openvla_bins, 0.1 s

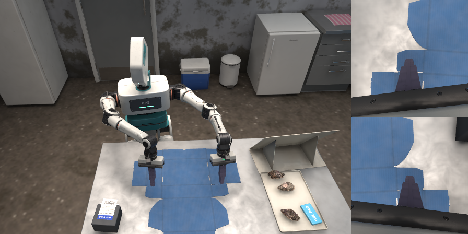R -123 363 1490, 3 92 40, -98 -5 18, 0. L 252 348 1492, 3 92 39, -97 11 -20, 0. Base. Camera 1333, -2 -75 -66

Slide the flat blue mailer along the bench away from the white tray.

128 136 136 128 128 128 0 128 137 135 128 128 128 1 128 128 128
